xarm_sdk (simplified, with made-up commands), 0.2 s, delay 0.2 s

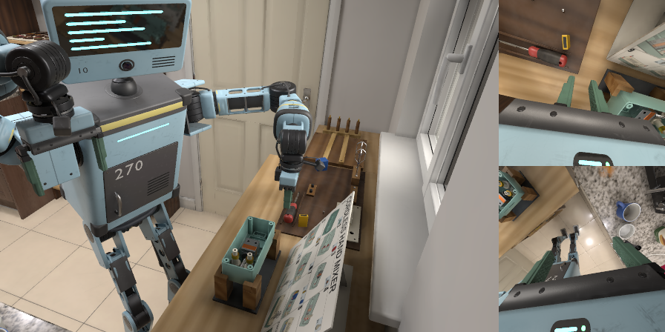R 328 -281 417, 0 0 -100, 0 -100 0, 110. L 473 261 138, 0 0 -100, 45 -89 0, 28. Base. Camera 940 -471 760, -56 66 -50, 75 66 2
right.set_servo_cartesian([328.2, -280.6, 417.0, -179.9, -0.1, 0.0])
right.set_gripper_position(850)
left.set_servo_cartesian([473.1, 261.2, 138.4, 180.0, -0.2, 26.5])
left.set_gripper_position(214)
base.move(0.0, 0.0, 0.0)

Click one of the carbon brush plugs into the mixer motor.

right.set_servo_cartesian([328.6, -281.1, 416.6, -180.0, -0.1, 0.0])
left.set_servo_cartesian([462.2, 366.9, 107.9, 180.4, 0.0, 20.8])
